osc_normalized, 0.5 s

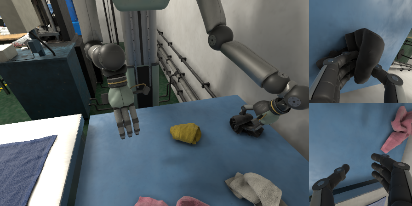R 525 -125 982, 37 6 -93, 92 14 37, 50, tips 0 -35 145, 23 32 146, 0 33 147, -23 33 146. L 486 381 875, -49 -15 -86, -80 -31 51, 18, tips 0 23 145, 23 -12 147, 0 -13 147, -23 -13 147. Base. Camera 904 -99 1378, -77 14 -62, 19 98 -2

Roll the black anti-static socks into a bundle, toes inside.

[0.000, 0.002, 0.000, 0.000, 0.000, 0.000, 0.21, 0.000, 0.000, 0.000, 0.000, 0.000, 0.000, 0.000, 0.000, 0.000, 0.000, 0.000, 0.000, 0.007, 0.002, 0.005, -0.081, 0.229, 0.007, 0.74, 0.000, 0.000, 0.000, 0.000, 0.000, 0.000, 0.000, 0.000, 0.000, 0.000, 0.000, 0.000, 0.000, 0.000, 0.000]
